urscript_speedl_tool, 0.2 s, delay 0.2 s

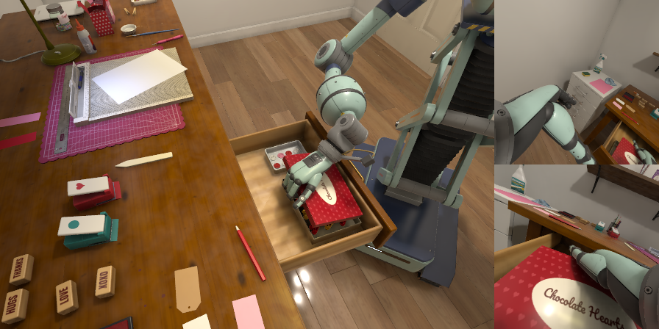R 116 641 387, -15 95 -28, -92 -24 -32, 0, tips 64 95 80, 22 53 76, 5 50 66, -12 50 66. L 559 298 267, -74 65 19, 16 -10 98, 96, tips 15 12 123, 21 -106 124, 4 -106 125, -13 -107 122. Camera 687, -3 78 62, 100 3 0

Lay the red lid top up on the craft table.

speedl(in_tool([0.017, 0.028, -0.066, 0.00, 0.00, 0.00]), a=5) # right
rq_move(255) # right
set_thumb([-0.008, 0.000, -0.001]) # right
set_index([0.000, -0.003, -0.010]) # right
set_middle([0.000, 0.005, -0.005]) # right
set_ring([0.000, 0.000, -0.006]) # right
speedl(in_tool([0.000, 0.000, 0.000, 0.00, 0.00, 0.00]), a=5) # left
rq_move(0) # left
set_thumb([0.000, 0.000, 0.000]) # left
set_index([0.000, 0.000, 0.000]) # left
set_middle([0.000, 0.000, 0.000]) # left
set_ring([0.000, 0.000, 0.000]) # left
